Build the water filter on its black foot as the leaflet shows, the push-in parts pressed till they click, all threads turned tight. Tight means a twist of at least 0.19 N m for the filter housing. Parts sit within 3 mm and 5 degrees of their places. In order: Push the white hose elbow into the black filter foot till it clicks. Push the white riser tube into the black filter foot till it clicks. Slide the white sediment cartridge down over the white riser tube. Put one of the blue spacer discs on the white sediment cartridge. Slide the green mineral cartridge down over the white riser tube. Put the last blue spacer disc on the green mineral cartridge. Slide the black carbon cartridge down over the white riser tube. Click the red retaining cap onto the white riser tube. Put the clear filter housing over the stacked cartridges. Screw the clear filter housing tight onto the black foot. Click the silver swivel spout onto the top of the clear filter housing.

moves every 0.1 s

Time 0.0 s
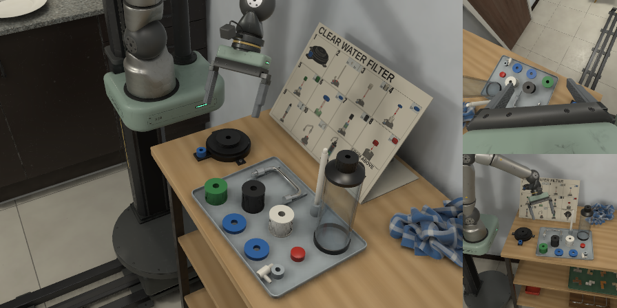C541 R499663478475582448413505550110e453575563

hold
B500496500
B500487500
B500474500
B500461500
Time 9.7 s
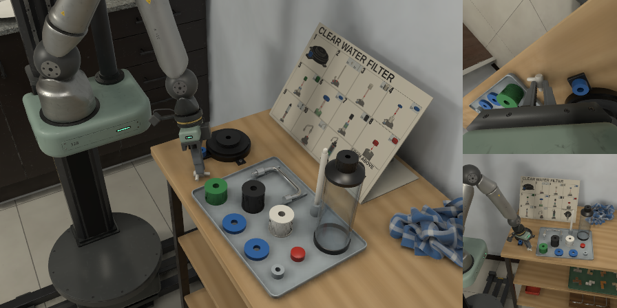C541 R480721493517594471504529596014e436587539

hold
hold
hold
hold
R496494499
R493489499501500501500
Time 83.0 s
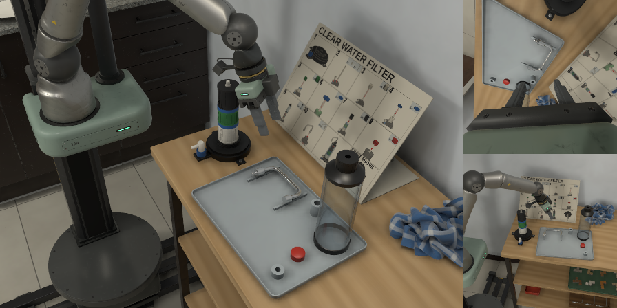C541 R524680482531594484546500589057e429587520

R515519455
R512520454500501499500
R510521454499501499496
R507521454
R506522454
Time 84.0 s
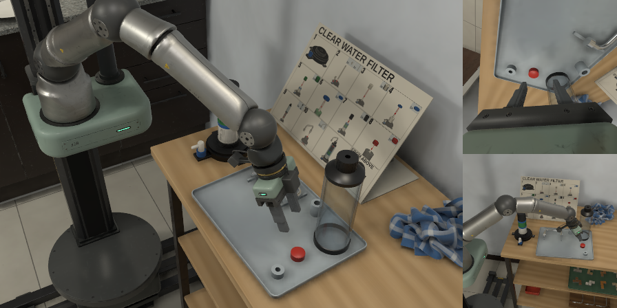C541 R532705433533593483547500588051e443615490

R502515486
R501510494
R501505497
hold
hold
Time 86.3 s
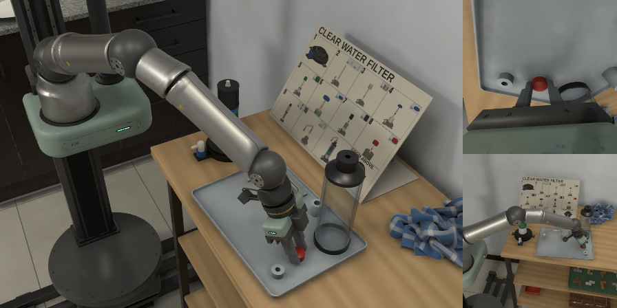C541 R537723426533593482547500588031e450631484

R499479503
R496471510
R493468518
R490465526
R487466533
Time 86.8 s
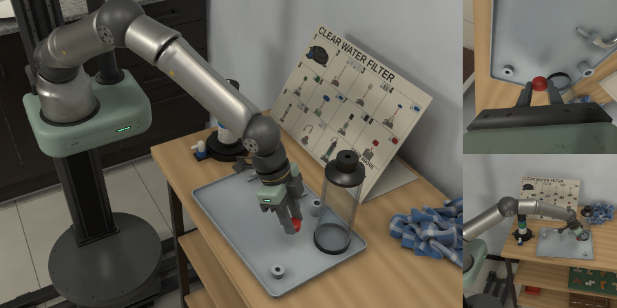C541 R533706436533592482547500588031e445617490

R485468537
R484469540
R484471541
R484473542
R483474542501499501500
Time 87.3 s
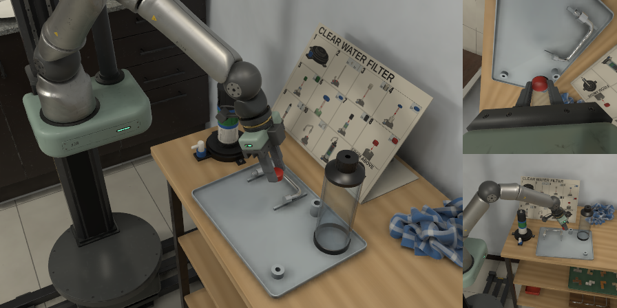C541 R524689458533593482547500588031e435596506

R482474542
R482476544
R483477545500499500500
R483478544
R482479544
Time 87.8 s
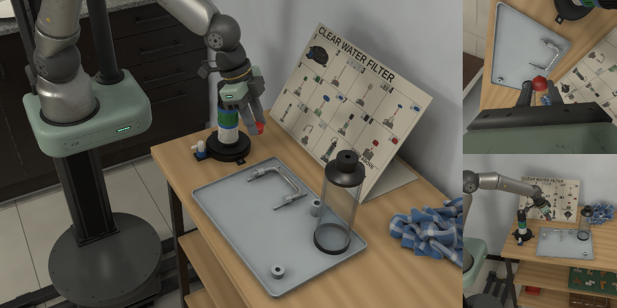C541 R514676483534592483546500589031e421583523

R482480545
R482481546
R482483546
R481485546
R481488546
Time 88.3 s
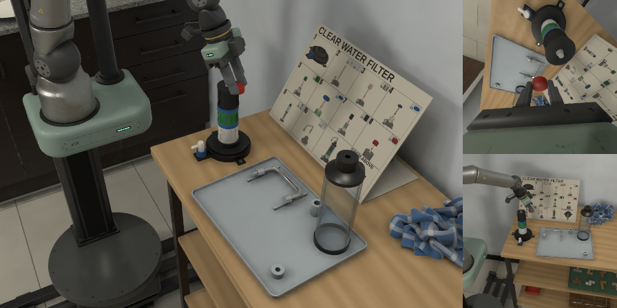C541 R504667508534593483546500589031e406576537

R483492543
R488500531500499501500
R493505519
R497506509501500500500
R498505504
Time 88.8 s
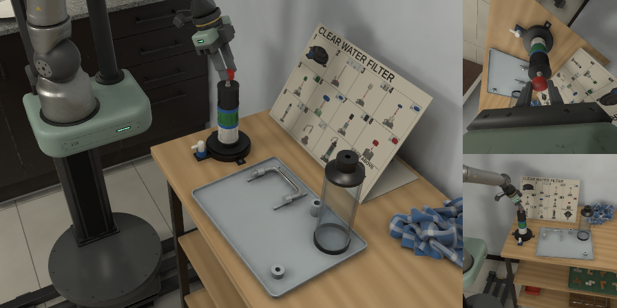C541 R499667521533593483546500589031e398574543

hold
hold
hold
R501504500
R501509500
R500509500
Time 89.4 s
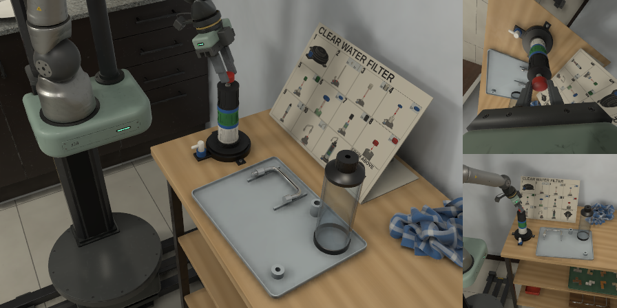C541 R499670521533593483546500589031e400574542

R500506500
R500504501
hold
R500500500
hold
hold
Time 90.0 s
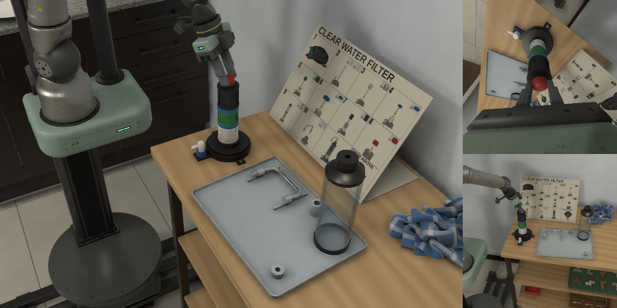C541 R499671521533593483545500589031e400575542

R500502500
R500504500
R500506500
R500507500500500501500
R499510500
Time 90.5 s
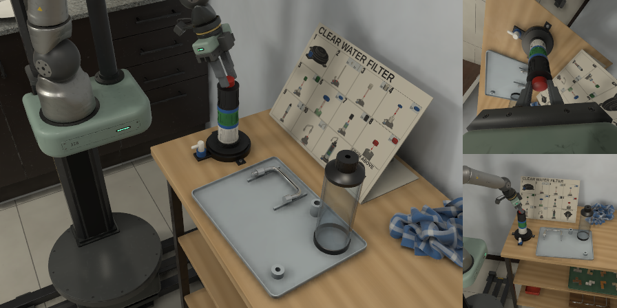C541 R499672521534593483546500589031e401575542

R499512500
R499513500501500502500
hold
hold
R500507500501500501500
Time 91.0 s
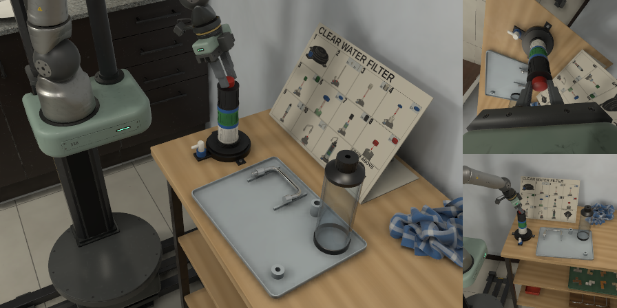C541 R499673521534593483546500589031e401575542

R500502500
R500500500500500501500
R500498500
R500498500500500500500
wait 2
R500499500
R500500500500500500513
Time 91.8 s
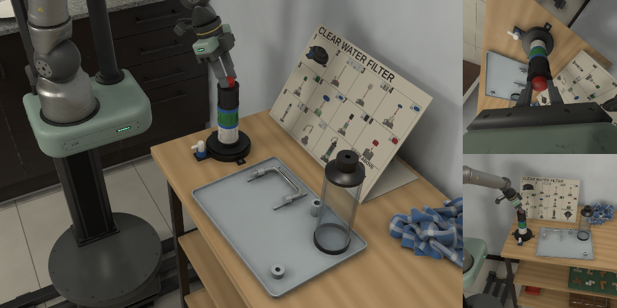C541 R499673521533593483545500589031e401575542

hold
hold
hold
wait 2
R501492496
R504483490500500500503
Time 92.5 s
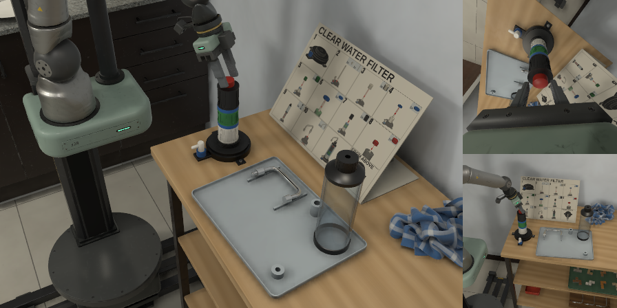C541 R500670520533593483545500589044e400575542

R510479478
R518479466499500499500
R524481459499501499500
R526482458499502498504
R527485457499502497500
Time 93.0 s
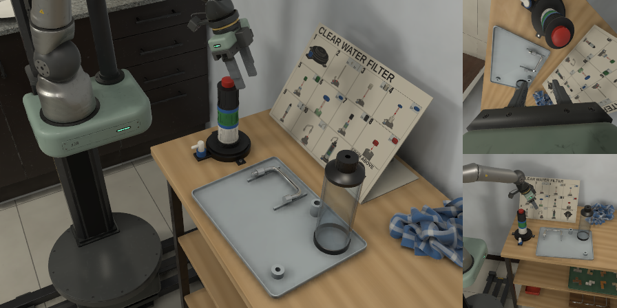C541 R511659500535592482547500588051e407576536

R527486456498502497503
R528487456498502498500
R529488456498502498503
R528490456498502497500
R528491456499502497503
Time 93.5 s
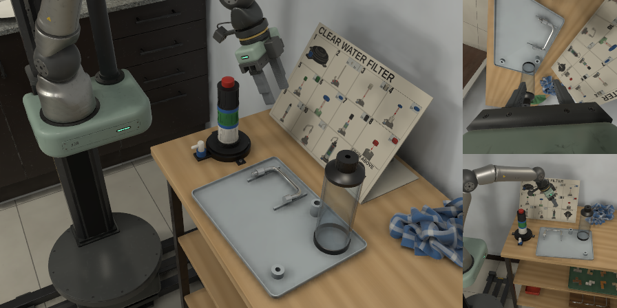C541 R526653476538590478550500586060e421582525

R529492457499501497500
R530494456498501497500
R530495457498502497500
R531497457498502497500
R530501459
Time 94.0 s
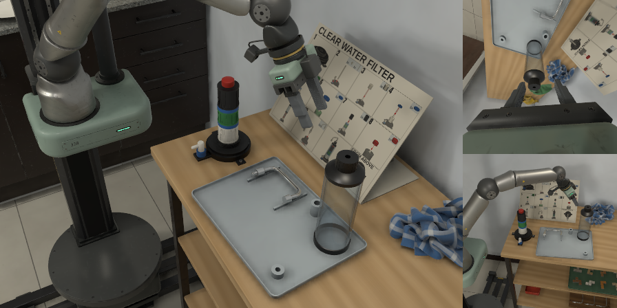C541 R543650452541588475553500585060e437596510

R527505462499501498503
R521506473
R513506485
R507505493
R504504496
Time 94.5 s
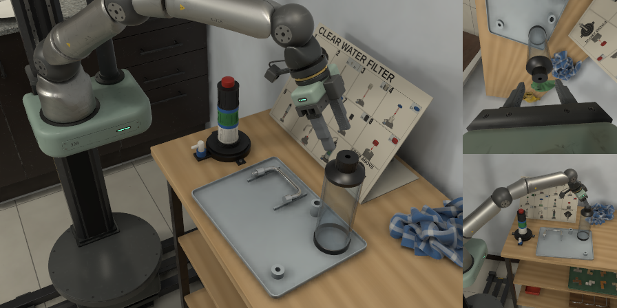C541 R551653441542587474553500585063e448610502

hold
hold
hold
hold
R504508498
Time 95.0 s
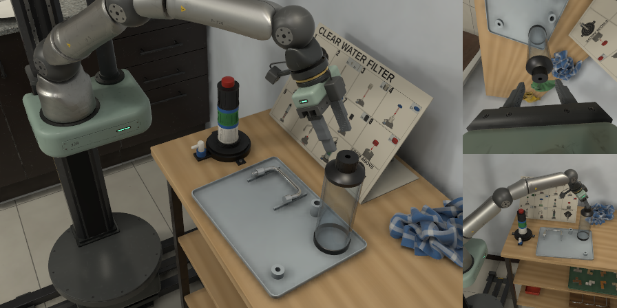C541 R552654441542587474553500585063e449611501

R508517495
R512523493
R512523493
R509518495
R505512497
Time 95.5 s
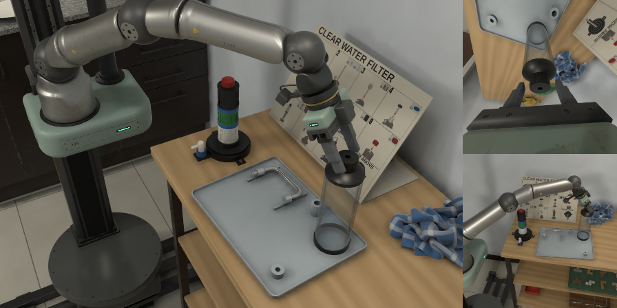C541 R557665437542587474553500585063e454619499

R502505499
hold
hold
hold
R500500500500500500470
hold
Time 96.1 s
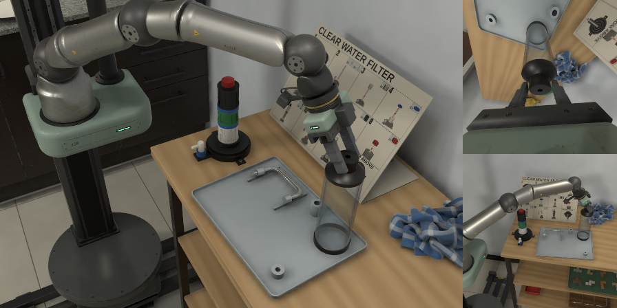C541 R557666437542587474553500585041e455620498

hold
hold
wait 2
R500489501
R499477502
R496466506
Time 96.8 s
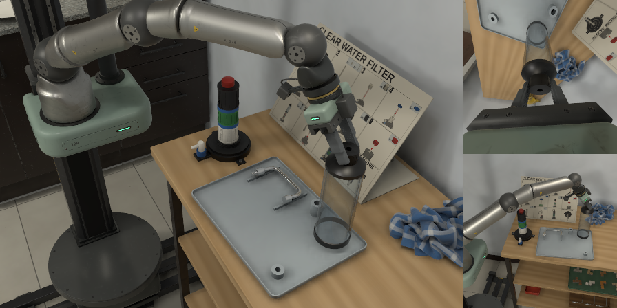C541 R557659438542587474553500585041e455621499

R493461511500499499500
R488458518500497500500
R483459524500495500500
R480461529499495500500
R477463532500495500500
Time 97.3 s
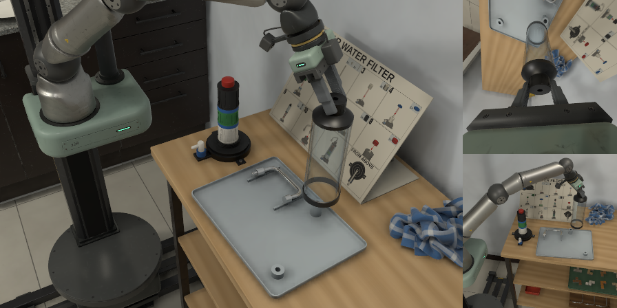C541 R548637450544586476547500588041e446605505

R476466536500495500500
R474469537500495500500
R473471539500495500500
R473473539500495500500
R472475539500494501500
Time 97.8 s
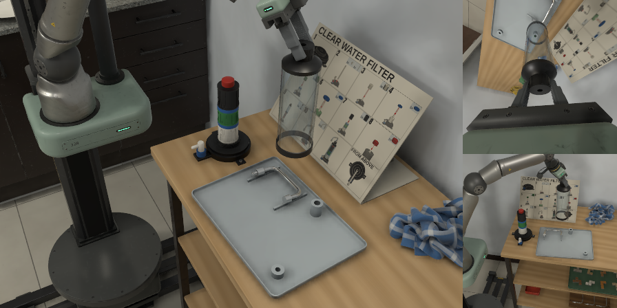C541 R534621472546586480538500592041e427587518

R471477540501494501500
R472479541501495500500
R471480542500495500500
R470481543500495500500
R470483543500495500500
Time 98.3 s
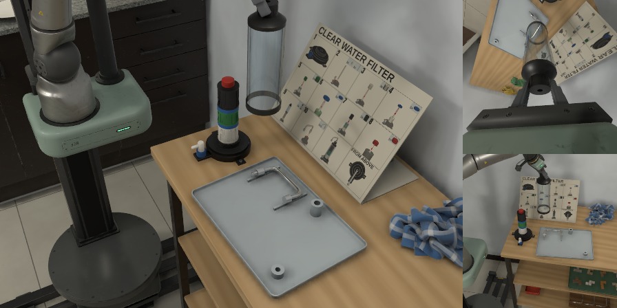C541 R518610495548586486529500596041e408577533

R470486543500495501500
R470488543500495501500
R471492542500495500500
R472497540
R479503530500498500500
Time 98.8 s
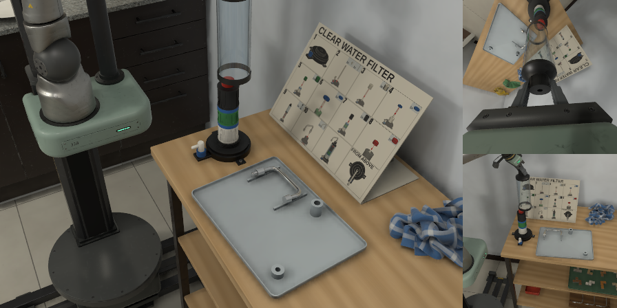C541 R502606518549587489521500598041e389574547

R487506518
R494507508
R498505503
R500502501
hold
hold
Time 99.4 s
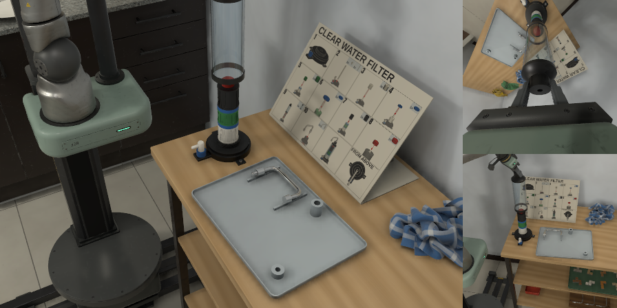C541 R499609521549587490520500598041e385574551

R500509500
R500520500
R500531500
R500539500
R500546500
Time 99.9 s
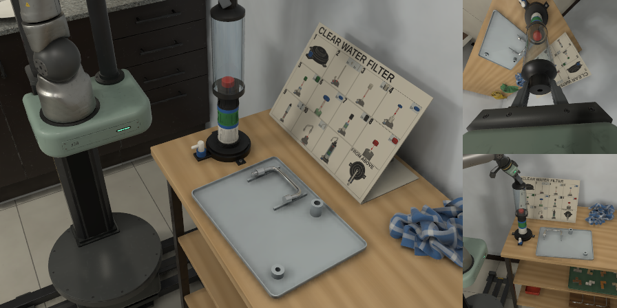C541 R500622521549586490521500598041e384574552

R500551500
R499553500
R499551500
R499546500
R499540500
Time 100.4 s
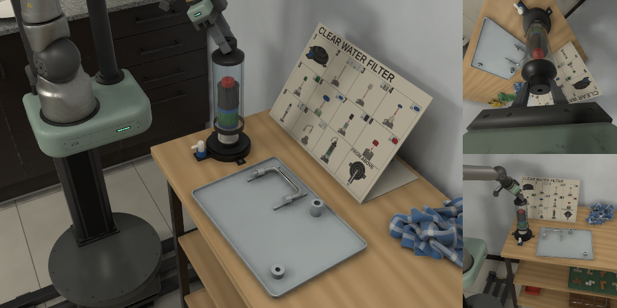C541 R500650521549586490520500598041e387574549

R500527500
R500515500
R500506500
hold
hold
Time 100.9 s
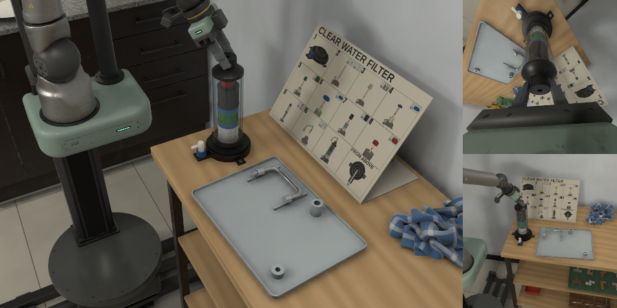C541 R499658521549587490520500598042e389574548

R500501500500500500514
hold
hold
hold
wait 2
R500500500501500504500
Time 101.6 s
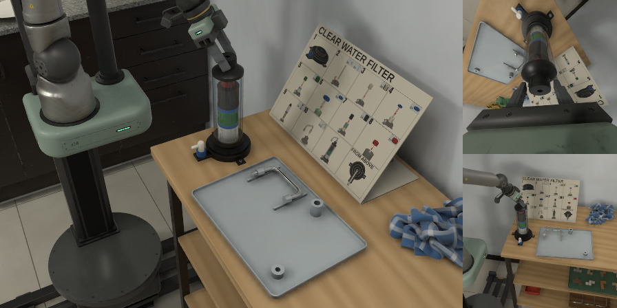C541 R499659521548587490520500598056e389574548

R500500500502500508500
R500501500503500512500
R499501501503500515500
R499501500503500517500
R498501500504500518500
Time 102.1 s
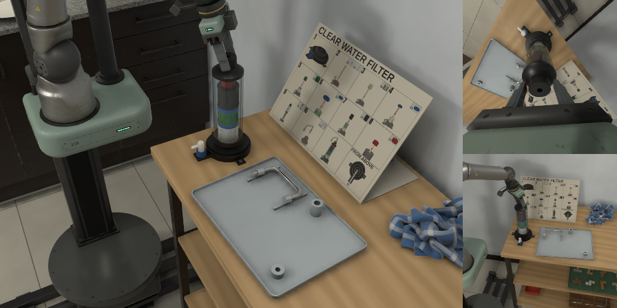C541 R499659521523597495520500598056e399574541

R498500500504500517500
R499500500503500516500
R499500500502500512500
R500500500502500508500
R499499500501500504500
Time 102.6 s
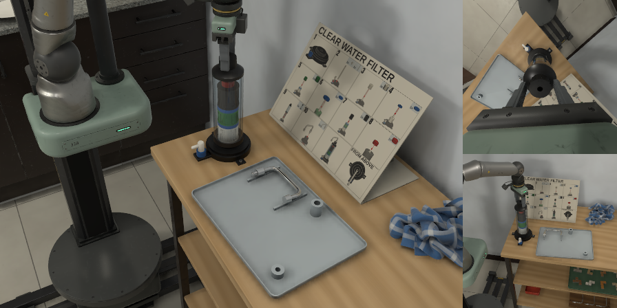C541 R498659521500600500521500598056e411577534

R500500500
hold
hold
R500500500500500500479
R500500500
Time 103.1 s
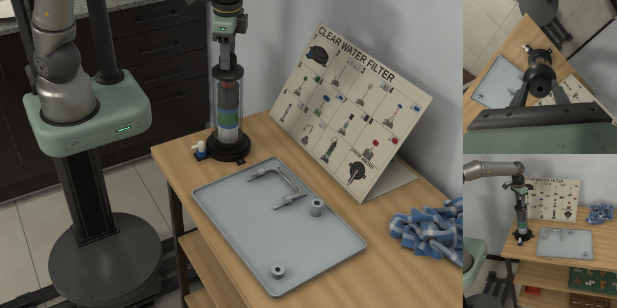C541 R498659521500600500521500598041e411577534

hold
hold
R500500500500503500500
R500500500500515500492
R500500500500529500500
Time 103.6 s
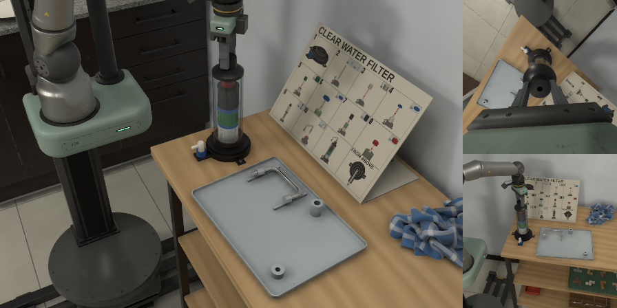C541 R498659521500600500536500593042e411577534

R500500500500540500500
R500500500500547500500
R500501500500550500500
R500501500500550500500
R500501500500550500500
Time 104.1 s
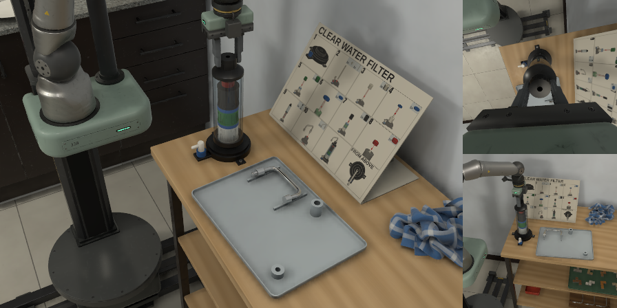C541 R498659521500600500596500529042e412577535

R500501500500550500500
R500501500500551500500
R500501500500551500500
R500501500500550500500
R500500500500550500500
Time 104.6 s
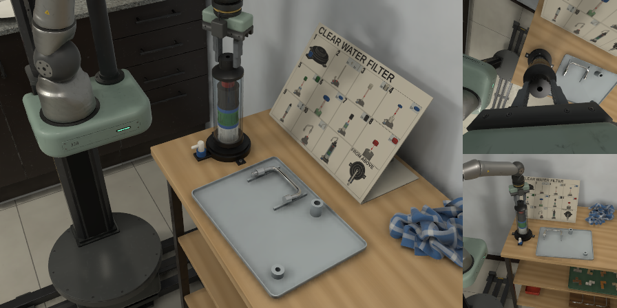C541 R498659521500600500578500438042e412577537

R500500500500550500500
R500500500500549500500
R500500500500541500500
R500500500500531500513
R500500500500517500500
